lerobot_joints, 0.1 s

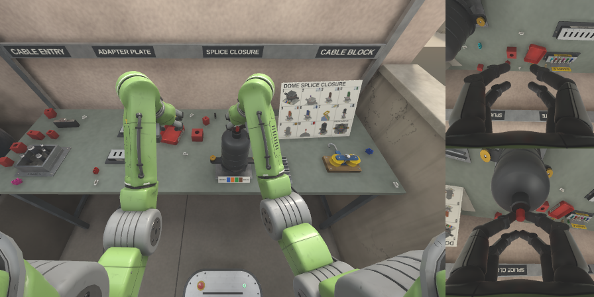R joints -15 5 59 68 46 -130 -43, 619 -53 1103, 47 12 -87, -25 97 0, 11, tips 18 -12 147, 18 15 146, -18 5 146, -18 -7 146. L joints -1 -12 82 64 47 -132 -41, 587 190 1132, 50 0 -87, 0 100 0, 32, tips 18 24 147, 18 -24 147, -18 -24 147, -18 24 147. Torso joints 764. Base. Head 0 52. Camera 109 1 1604, 61 0 -79, 0 -100 0
{"right_j1.pos": -15.2, "right_j2.pos": 5.5, "right_j3.pos": 59.2, "right_j4.pos": 67.9, "right_j5.pos": 46.3, "right_j6.pos": -129.5, "right_j7.pos": -43.1, "right_grip.pos": 9, "right_thumb_x.pos": 18.4, "right_thumb_y.pos": -11.9, "right_thumb_z.pos": 146.6, "right_index_x.pos": 18.4, "right_index_y.pos": 15.2, "right_index_z.pos": 146.4, "right_middle_x.pos": -18.4, "right_middle_y.pos": 4.8, "right_middle_z.pos": 145.9, "right_ring_x.pos": -18.4, "right_ring_y.pos": -7.0, "right_ring_z.pos": 145.7, "left_j1.pos": -1.3, "left_j2.pos": -11.8, "left_j3.pos": 82.1, "left_j4.pos": 64.1, "left_j5.pos": 47.4, "left_j6.pos": -131.9, "left_j7.pos": -40.6, "left_grip.pos": 25, "left_thumb_x.pos": 18.0, "left_thumb_y.pos": 23.9, "left_thumb_z.pos": 146.7, "left_index_x.pos": 18.4, "left_index_y.pos": -23.8, "left_index_z.pos": 146.7, "left_middle_x.pos": -18.4, "left_middle_y.pos": -24.0, "left_middle_z.pos": 146.6, "left_ring_x.pos": -18.4, "left_ring_y.pos": 23.6, "left_ring_z.pos": 146.7, "t1.pos": 764.3, "forward.pos": 0.0, "left.pos": 0.0, "turn_left.pos": 0.0, "pan.pos": 0.0, "tilt.pos": 52.1}

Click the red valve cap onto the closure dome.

{"right_j1.pos": -15.1, "right_j2.pos": 5.9, "right_j3.pos": 58.7, "right_j4.pos": 68.2, "right_j5.pos": 46.7, "right_j6.pos": -130.1, "right_j7.pos": -42.8, "right_grip.pos": 0, "right_thumb_x.pos": 18.4, "right_thumb_y.pos": -5.5, "right_thumb_z.pos": 144.2, "right_index_x.pos": 18.4, "right_index_y.pos": 6.5, "right_index_z.pos": 143.2, "right_middle_x.pos": -18.4, "right_middle_y.pos": -3.1, "right_middle_z.pos": 142.6, "right_ring_x.pos": -18.4, "right_ring_y.pos": 0.3, "right_ring_z.pos": 142.5, "left_j1.pos": -1.4, "left_j2.pos": -11.3, "left_j3.pos": 82.9, "left_j4.pos": 63.3, "left_j5.pos": 47.9, "left_j6.pos": -132.7, "left_j7.pos": -40.1, "left_grip.pos": 25, "left_thumb_x.pos": 17.9, "left_thumb_y.pos": 23.9, "left_thumb_z.pos": 146.7, "left_index_x.pos": 18.4, "left_index_y.pos": -23.9, "left_index_z.pos": 146.6, "left_middle_x.pos": -18.4, "left_middle_y.pos": -23.2, "left_middle_z.pos": 146.5, "left_ring_x.pos": -18.4, "left_ring_y.pos": 22.8, "left_ring_z.pos": 146.6, "t1.pos": 758.6, "forward.pos": -0.1, "left.pos": 0.1, "turn_left.pos": 0.0, "pan.pos": 0.0, "tilt.pos": 52.1}
